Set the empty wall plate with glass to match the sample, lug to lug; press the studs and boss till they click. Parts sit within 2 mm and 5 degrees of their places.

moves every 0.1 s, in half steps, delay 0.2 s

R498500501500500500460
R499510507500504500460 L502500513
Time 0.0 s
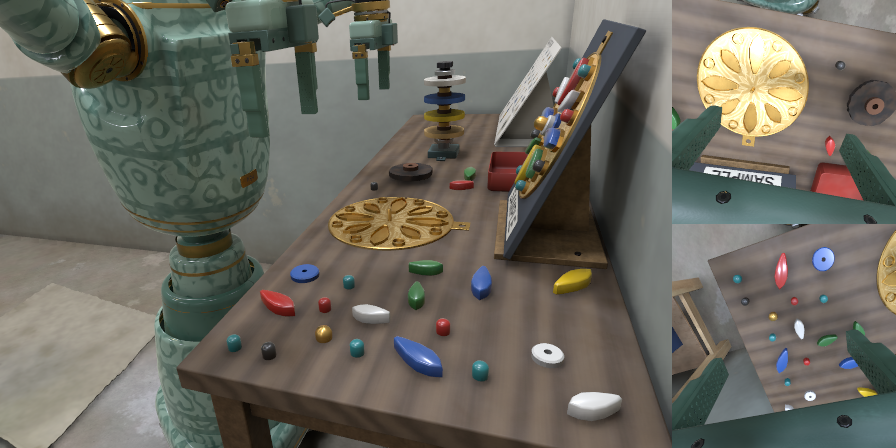C525 R482532391500600500539500592110e416476361 L515541486500600501539499592110e530487557

R498528519500512500460 L506502531
R496552533500520500490 L513506551
R496570542500526500500 L517510569
R495586551500534500500 L521512585
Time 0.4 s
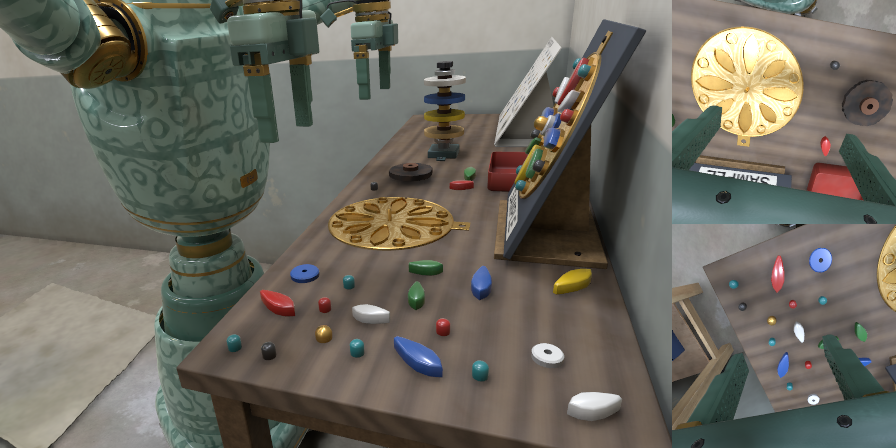C525 R482537393500600500545500589065e417478361 L516542491500600501539499592110e529488560

R492598559500538500500 L524512597
R492604563499540498500 L526514607
R492606563501542497500 L528516611
R492604559502540499500 L526516607501500497500
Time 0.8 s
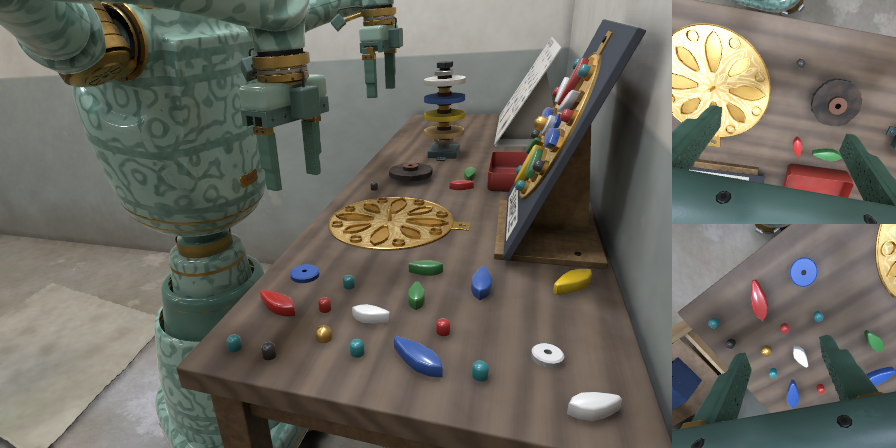C525 R481554403499600500564501577065e425484360 L520544507500600500539500592110e523492580

R492602553502538499500 L525514599
R493594541499534498500e552554515 L521510585
R495582527499528498500 L518508571
R497562517501522497500 L513508556
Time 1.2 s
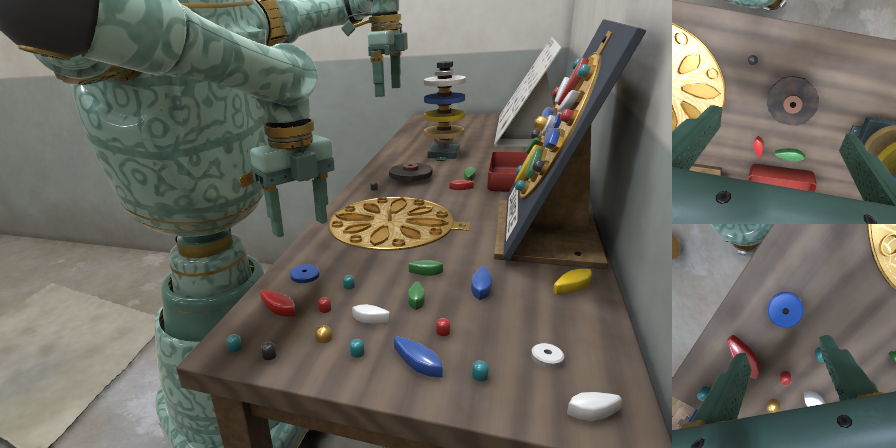C525 R479578416499600500584501554065e439497362 L525548531501600500540500592110e508500601

R499546507502514499500 L510506540
R498528501500508500500 L507502523
L502500510
R500500500
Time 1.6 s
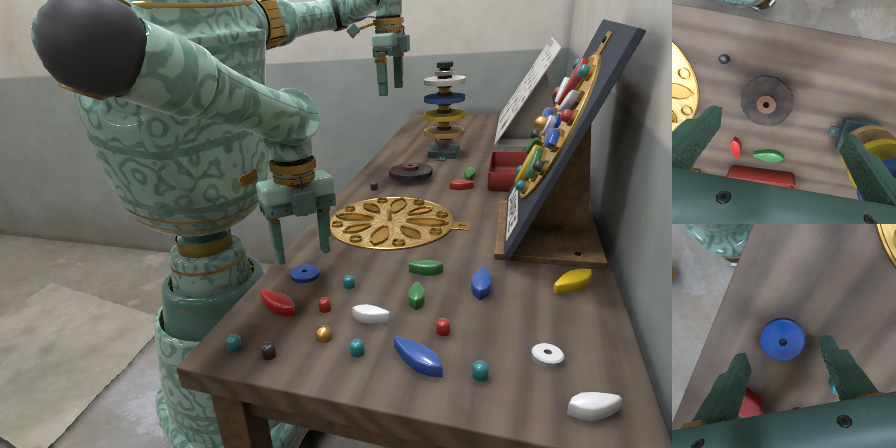C525 R479593420499600500593501538065e445506365 L529550544500600500540500592110e499503609

hold
hold
R499506498
R496518497
R497524499
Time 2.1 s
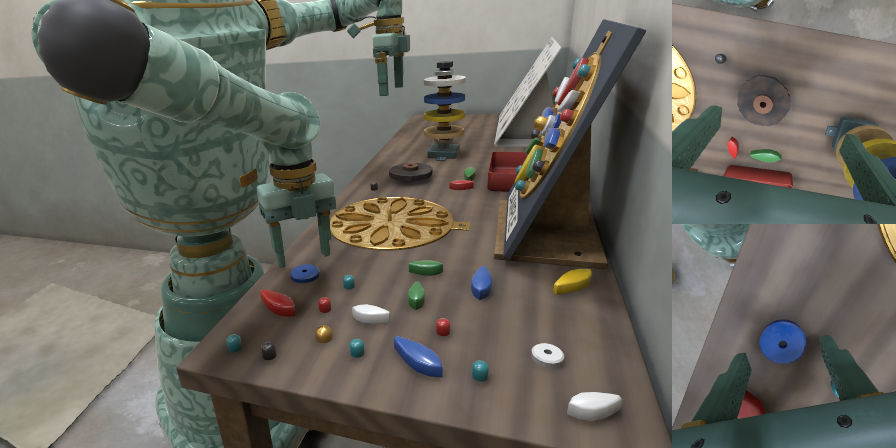C525 R479594420500600500593500537065e445507365 L529550545500600500540500592110e498503609

R498522501
R500516500
R500512500
R498510501
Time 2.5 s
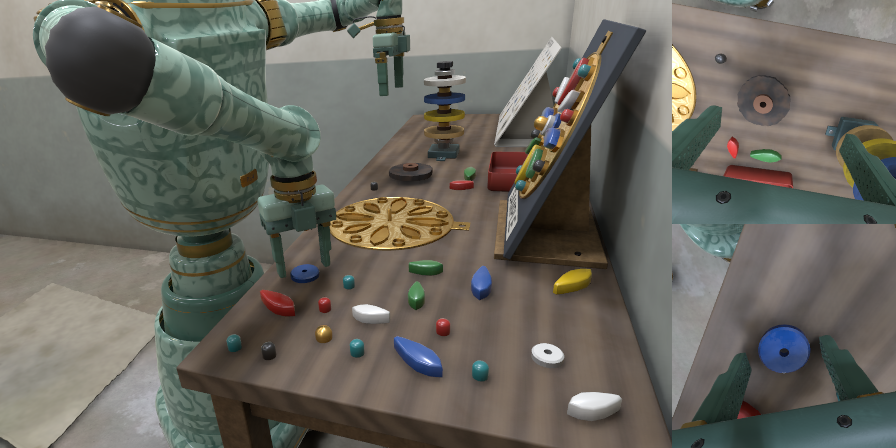C525 R478599420500600500593500537065e445510365 L529550544500600500540500592110e498503609

R498506501499500498476
hold
hold
hold
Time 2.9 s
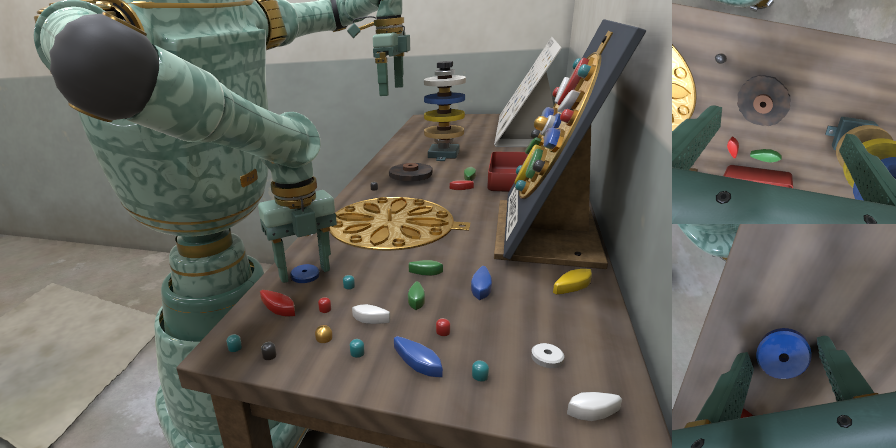C525 R478601420500600500593500537047e446511365 L529550544500600500540500592110e498503609

hold
R500486500
R502464504
R516448519
R538442542
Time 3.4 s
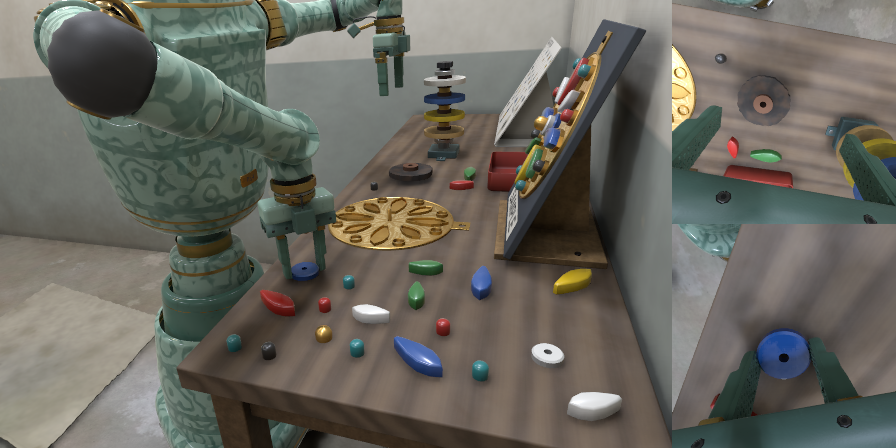C525 R478598420500600500593500537047e445511365 L529550544500600500540500592110e498503609

R558456567
R574478587
R581492597
R583496600
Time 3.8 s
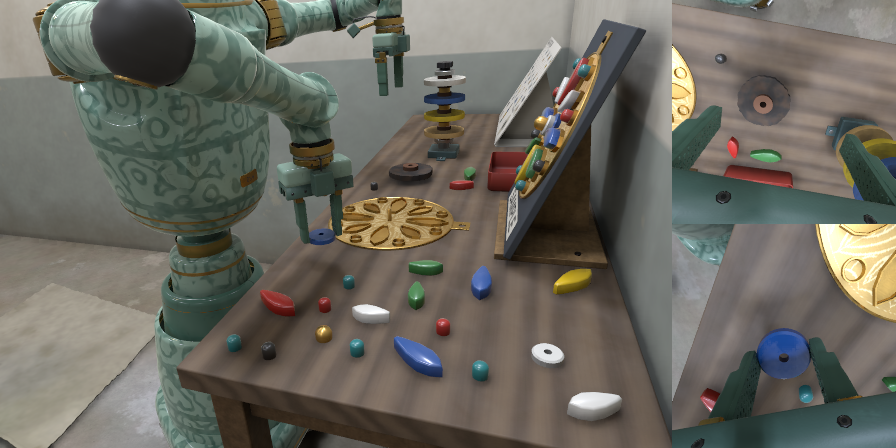C525 R488588431500600499593500537047e454505371 L529550544501600500540499592110e498503609

R581498597
R579500593
R570502582
R558504567
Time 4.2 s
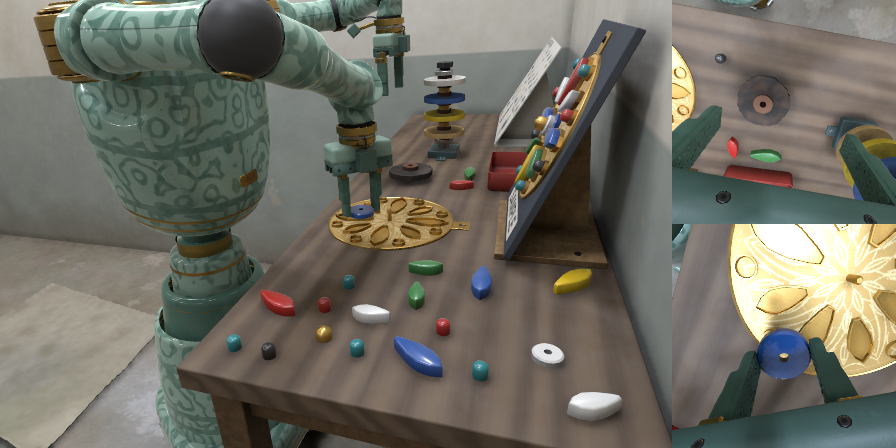C525 R506588453499600499593501537047e473508391 L529550544501600500540499592110e498503609

R544508552
R531514534
R517512516
R506506504
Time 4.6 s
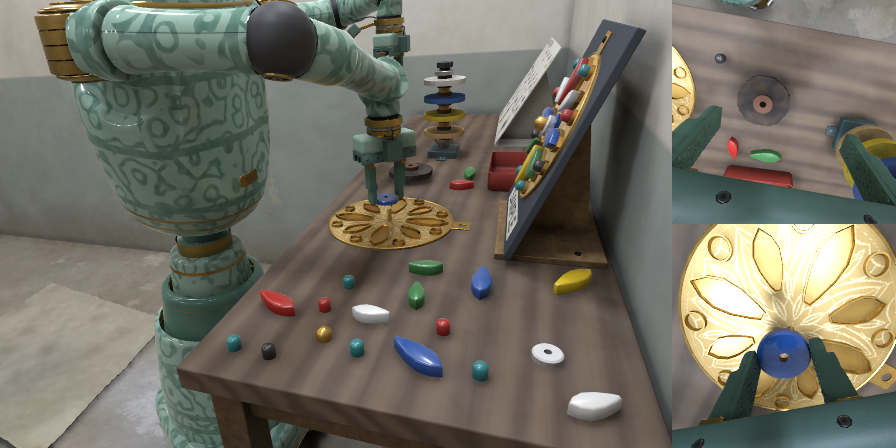C525 R517589468499600499593501537047e481511408 L529550545501600500540499592110e498503609

hold
hold
hold
hold
R497500499
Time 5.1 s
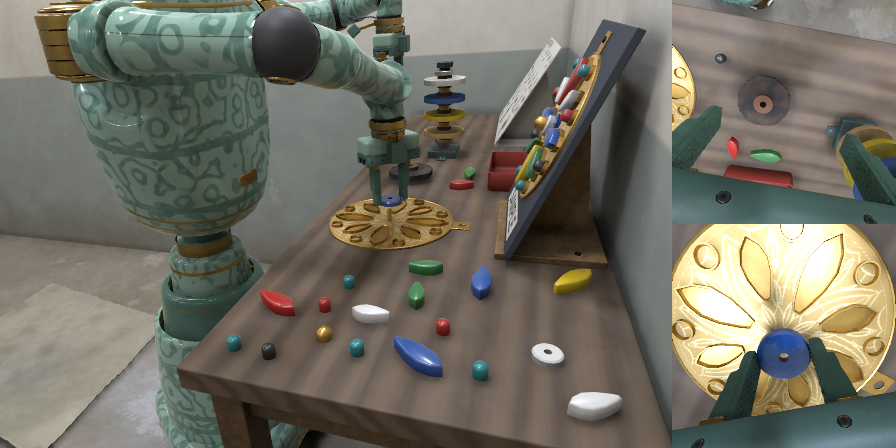C525 R519590469500600500593500537047e482512411 L529550545500600500540500592110e498503609

R494502496
R494504496
R497506499
R500510500
R500510500
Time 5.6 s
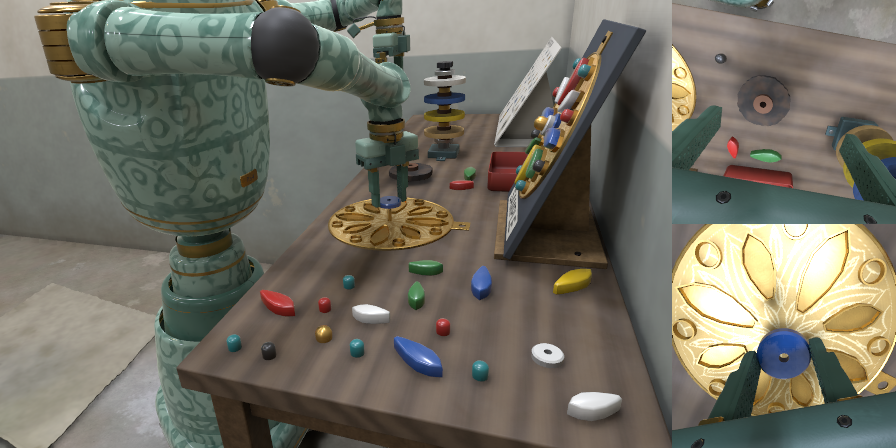C525 R518591468500600500593500537047e481512411 L529550544500600500540500592110e498503609

R500508500
R498508501
R498510501
R499510498
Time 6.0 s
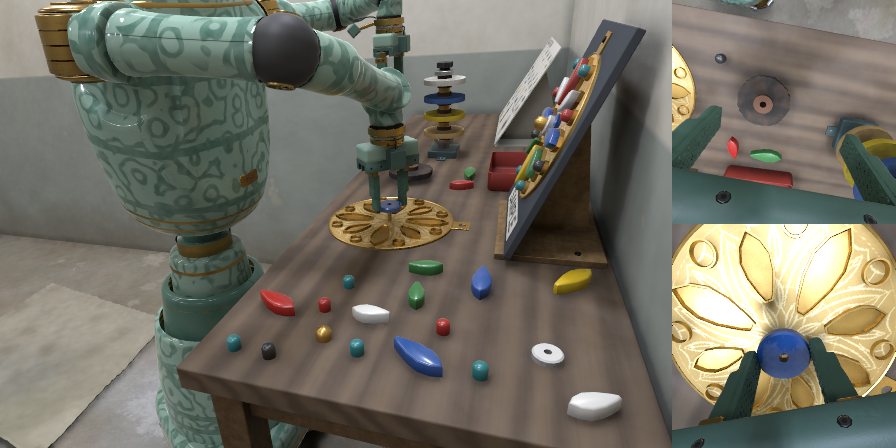C525 R518593468500600500593500537047e481514411 L529550544500600500540500592110e498503609

R499510498
R500510500
R498508501
R498508501
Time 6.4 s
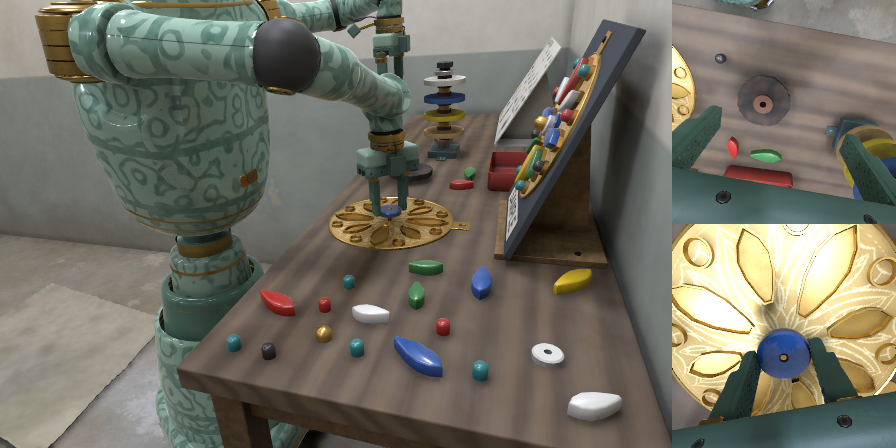C525 R518596468500600500593500537047e481515411 L529550544500600500540500592110e498503609

R498510501
R500510500
R500508500
R500506500
